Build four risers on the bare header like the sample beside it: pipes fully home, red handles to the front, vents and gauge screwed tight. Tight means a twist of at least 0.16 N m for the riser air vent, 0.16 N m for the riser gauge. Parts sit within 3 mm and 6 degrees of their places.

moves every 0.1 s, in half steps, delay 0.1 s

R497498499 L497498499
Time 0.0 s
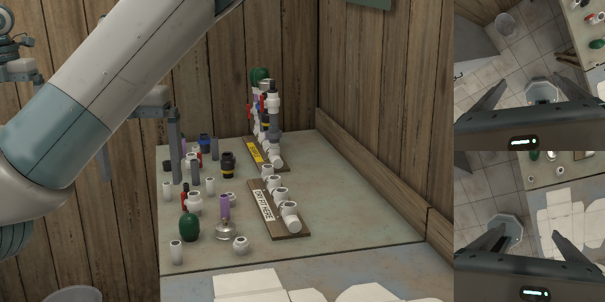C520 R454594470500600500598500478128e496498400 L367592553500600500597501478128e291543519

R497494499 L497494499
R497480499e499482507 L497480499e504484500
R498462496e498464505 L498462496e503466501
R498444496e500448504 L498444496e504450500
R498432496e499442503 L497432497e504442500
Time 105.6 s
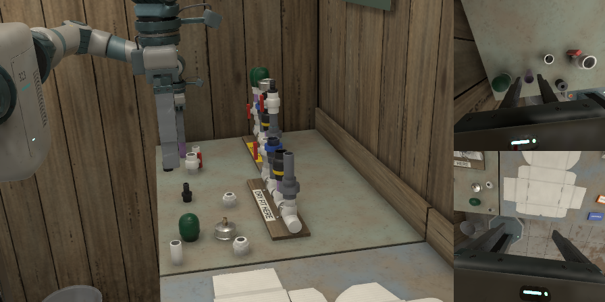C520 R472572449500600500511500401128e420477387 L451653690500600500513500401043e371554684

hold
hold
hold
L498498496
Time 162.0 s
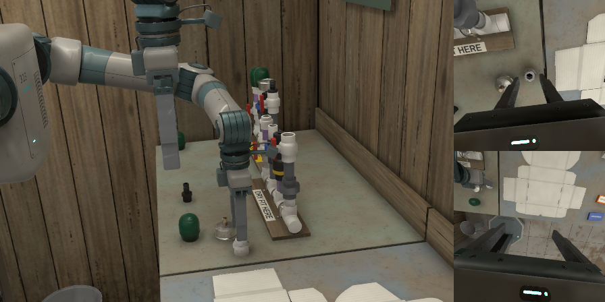C520 R472572448500600500511500401128e419477387 L498655523500600501515501401055e471580603

hold
L499498502
hold
hold
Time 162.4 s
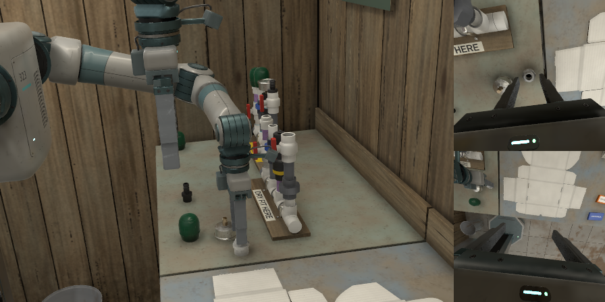C520 R472572448500600500511500401128e419477387 L498657522500600500514500401055e471580603

hold
hold
L499518502
L499536502
L498552503
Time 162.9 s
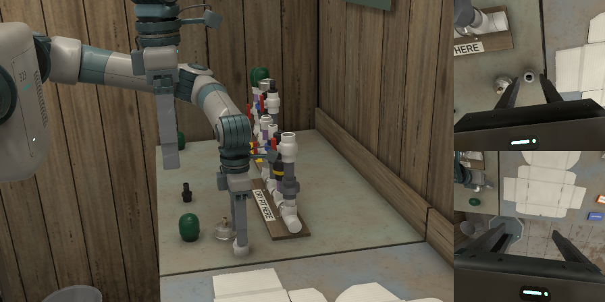C520 R472572448500600500511500401128e419477387 L498658523500600500515500401055e471580603

L499550502
L498536503
hold
hold
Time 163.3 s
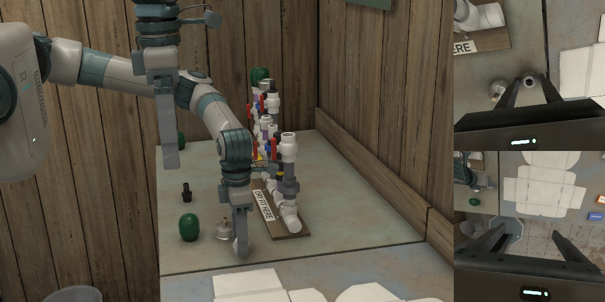C520 R472572448500600500511500401128e419477387 L498666523500600500514500401055e470585602

L497500501
hold
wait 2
L497498501500500500460
L497498501500500500460
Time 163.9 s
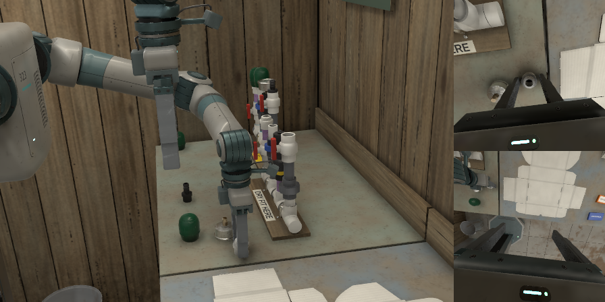C520 R472572448500600500511500401128e419477387 L498666523500600500514500401055e469585602

L499498502500500500460
L499498502500500500490
L498492503500500500490
L498464503500500500490
L499426509
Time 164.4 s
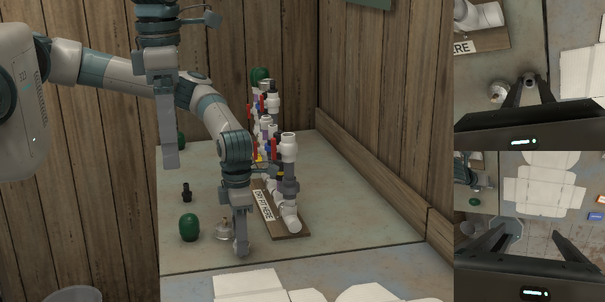C520 R472572448500600500511500401128e419477387 L498666523500600500514500401038e470585602

L504388525e512434532
L508366546e509420549
L512366576e499418569
L515378601e487424587
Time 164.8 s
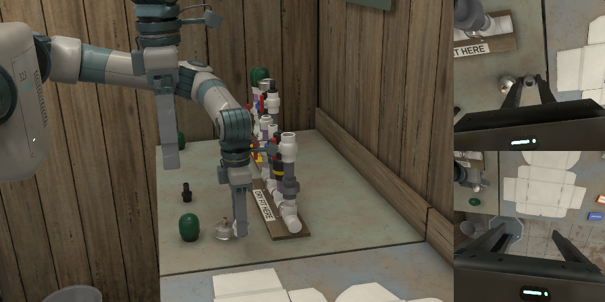C520 R472572448500600500511500401128e419477387 L499651526501600500514500401038e471576606

L521392620
L522400630
L523406636
L525406637
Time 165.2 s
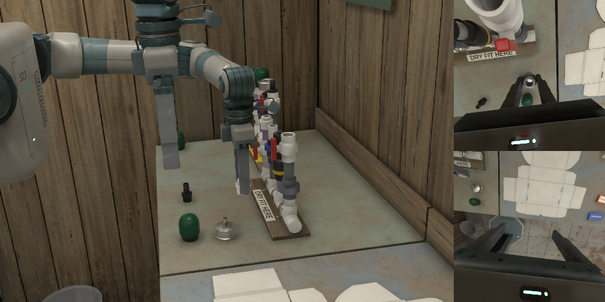C520 R472572449500600500511500401128e419477387 L502632544500600500515500401038e468565622

L532410636
L541412632
L557416630e466450554
L569420625e475450539
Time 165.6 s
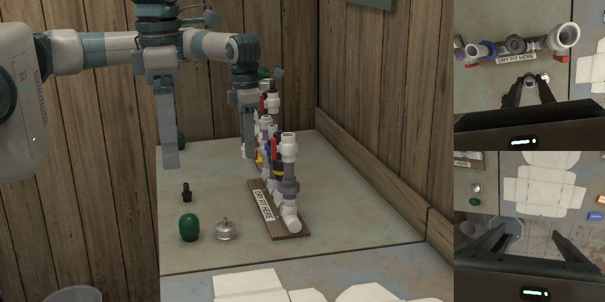C520 R472572449500600500511500401128e419477387 L508617566500600500514500401038e460556637

L579428619e485456522
L579440611501500498500e491466511
L561468582e500482500
L538496550e501494498
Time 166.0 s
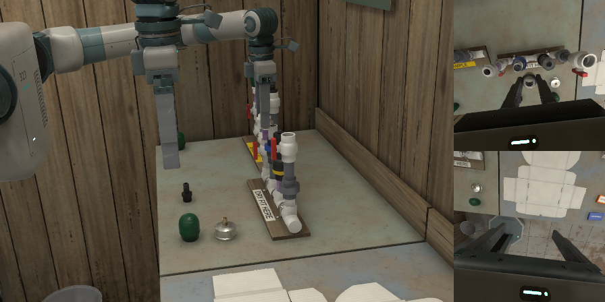C520 R472572449500600500511500401128e419477387 L520605586499600500514500401038e457549642

L515512522e501504498
L505512507e501506498
Le501506498
hold
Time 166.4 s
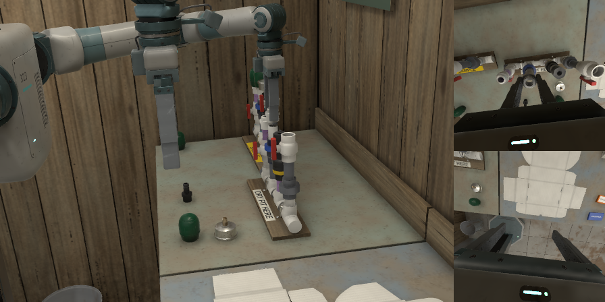C520 R472572449500600500511500401128e419477387 L525605592500600500515500401038e456548642

hold
L497500501
hold
hold
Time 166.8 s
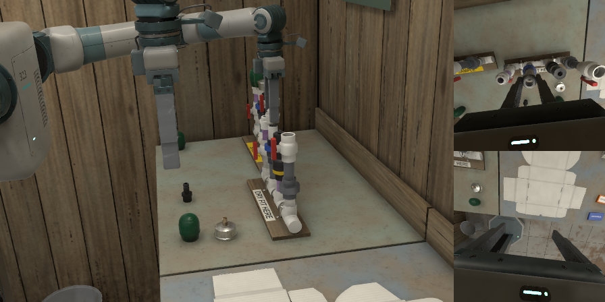C520 R472572449500600500511500401128e420477387 L525606592500600500515500401038e456548643

L497504501
L497512501
L497522501
L498530499
L498534499
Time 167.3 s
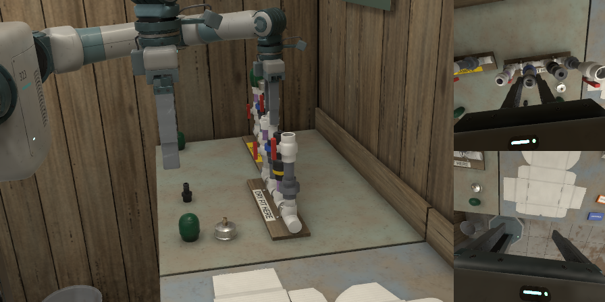C520 R472572449500600500511500401128e420477387 L525609592500600500515500401038e456549643

L497534501
L497524501
hold
hold
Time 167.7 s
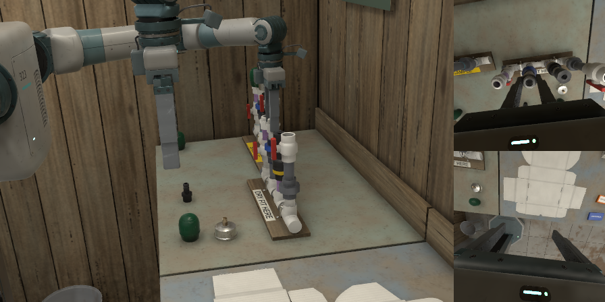C520 R472572449500600500511500401128e420477387 L525613592500600500514500401038e456552643

hold
hold
L497502501500500500513
L497498501
hold
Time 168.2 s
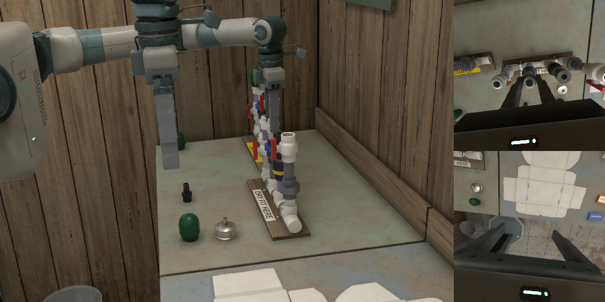C520 R472572449500600500511500401128e420477387 L525613592500600500514500401038e456552643

L497492501
L497488501
L496480500
L488458500
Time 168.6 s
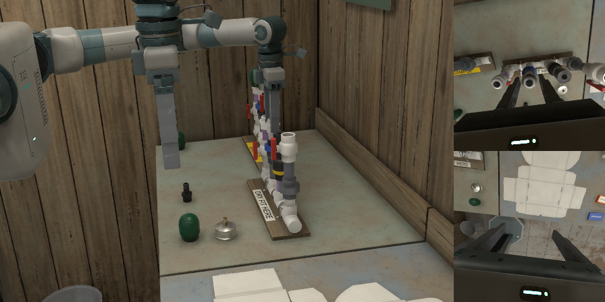C520 R472572449500600500511500401128e420477387 L525613592500600500515500401051e456552643

L472440500
L433454500
L392488502e453498558
L367528506e438518568
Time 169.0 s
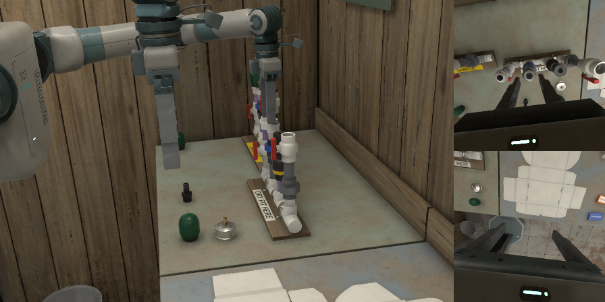C520 R472572449500600500511500401128e420477387 L521606592500600500515500401051e454549645

L357556507e428532572
L359576508e431538564
L364588512
L370596513
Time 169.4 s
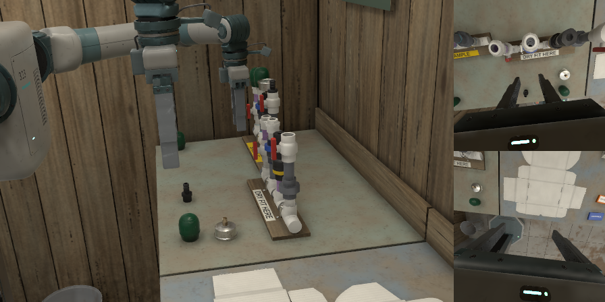C520 R472572449500600500511500401128e420476387 L500612593501600501514501401051e443552657

L374600515
L377604517
L379606518
L386606517
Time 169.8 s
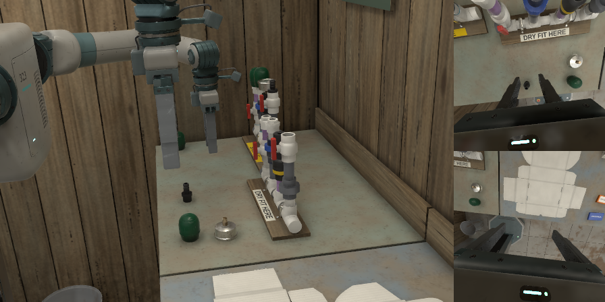C520 R472572449500600500511500401128e419477387 L479629596501600501514500401051e431561666

L397604514
L427586511
L458562506
L481536501
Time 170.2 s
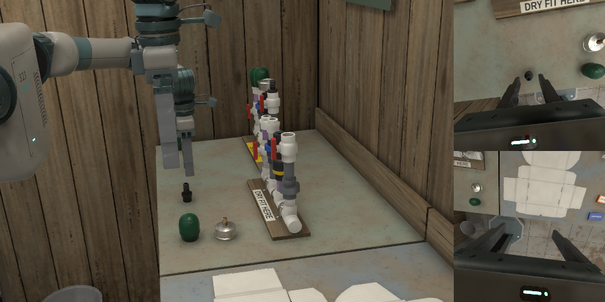C520 R472572449500600500511500401128e419477387 L462646598500600500515500401051e420569671

L493520500
hold
hold
hold
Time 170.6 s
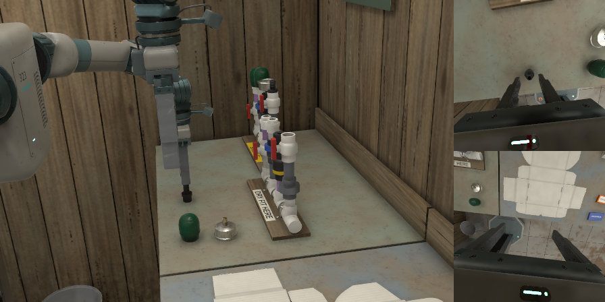C520 R472572449500600500511500401128e420477387 L460651598500600500514500401051e418571671

hold
L498498499
hold
L499498497
L500498496
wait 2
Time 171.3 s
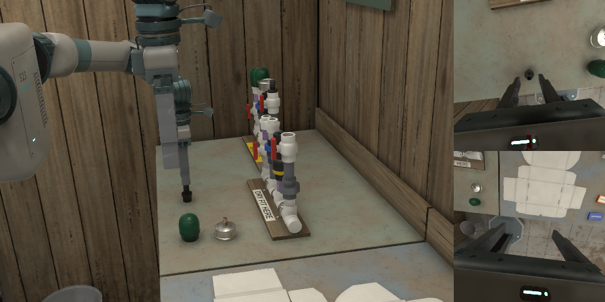C520 R472572449500600500511500401128e420477387 L460651598500600500514500401051e418571671

hold
L497522501e505502496
L496544500e504514493
L496562500
L497562498
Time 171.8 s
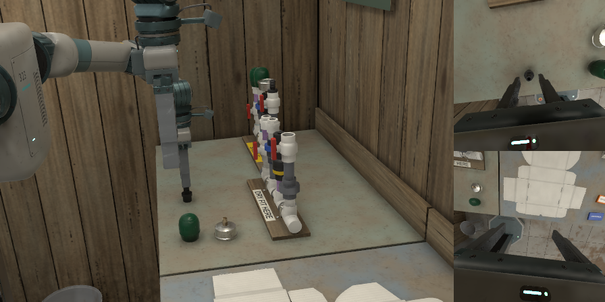C520 R472572449500600500511500401128e420477387 L460654598500600500514500401051e419572671

L498544499
hold
hold
hold
